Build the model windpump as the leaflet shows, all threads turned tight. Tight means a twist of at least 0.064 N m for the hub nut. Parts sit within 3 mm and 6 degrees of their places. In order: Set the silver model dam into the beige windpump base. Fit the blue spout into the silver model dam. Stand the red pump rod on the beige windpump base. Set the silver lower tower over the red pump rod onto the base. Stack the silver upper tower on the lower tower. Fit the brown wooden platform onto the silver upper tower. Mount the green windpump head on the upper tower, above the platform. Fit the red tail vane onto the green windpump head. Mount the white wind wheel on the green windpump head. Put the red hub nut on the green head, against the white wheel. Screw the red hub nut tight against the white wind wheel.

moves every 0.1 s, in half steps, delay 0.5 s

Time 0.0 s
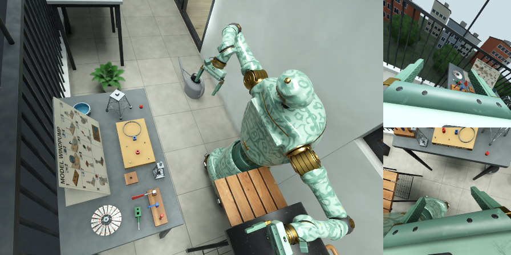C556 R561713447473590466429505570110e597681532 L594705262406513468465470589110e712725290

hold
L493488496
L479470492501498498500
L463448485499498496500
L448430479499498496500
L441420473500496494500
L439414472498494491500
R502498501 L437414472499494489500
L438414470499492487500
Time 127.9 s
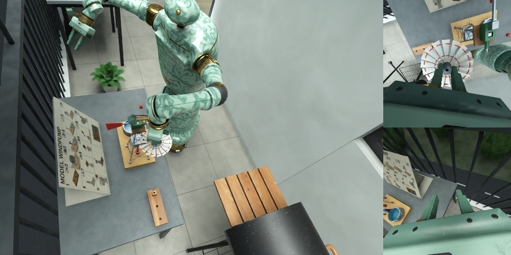C556 R393709481459570442419500558044e411691582 L504694356500600499515501599020e559663398

L502500498502500500500
hold
hold
hold
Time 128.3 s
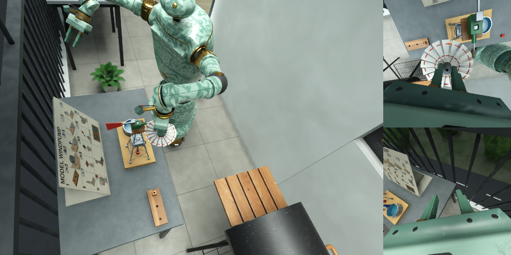C556 R390709484462570440415500553044e401691587 L508694366500600499509501600020e560663411

hold
hold
L507490503500498510500
L511484504502494520500
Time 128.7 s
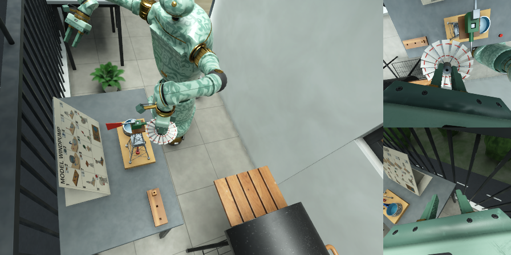C556 R389709484463570439415500552044e400691587 L509694367500600500508500600020e559663413

L515486505501492530500
L515494505501492538500
L517504505500490547500
L519510503501488551500
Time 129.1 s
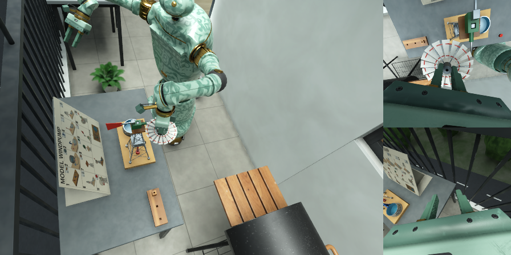C556 R389709485463570439415500552044e400691587 L508694368500600500508500600020e559663413

L519514503499486553500
L516518501497486551500
L514524501497488551500
L514528501495488552500
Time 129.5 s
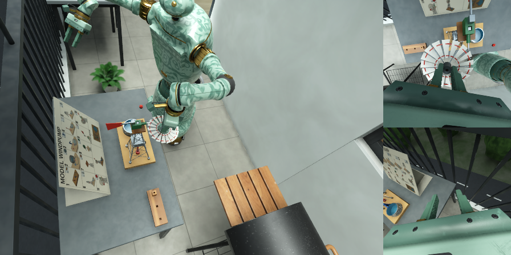C556 R389709485463570439415500552044e400691587 L511692368479598500503501600020e572669412

L514530501493488552500
L513532502493488552500
L511538502491488552500
L511544504491488550500
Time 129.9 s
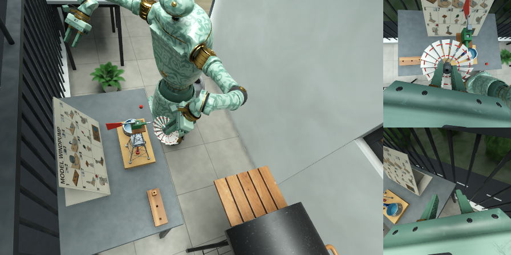C556 R389709484463570439415500552044e400691587 L515695368445583495493501600020e592684414

Re500502500 L509548504489490549500e546540551
L505554503489488549500
L501558504489488543500
L497558505490490534500
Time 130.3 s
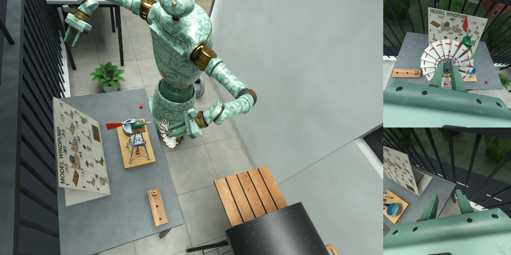C556 R389709485463570439415500552044e400691587 L517702369419556486483501599020e611696425

L491548506492494524500
L489538508495496515500
L493520505497498509500
L496506503
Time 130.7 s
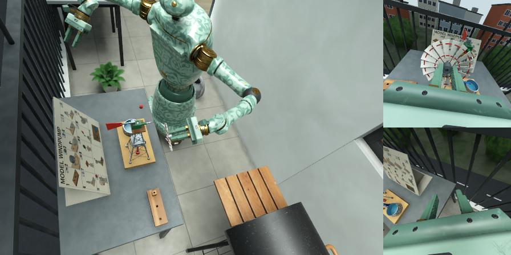C556 R389709485463570439415500552044e400691587 L519712369406521475474500597020e621704436

hold
hold
L502498502
hold
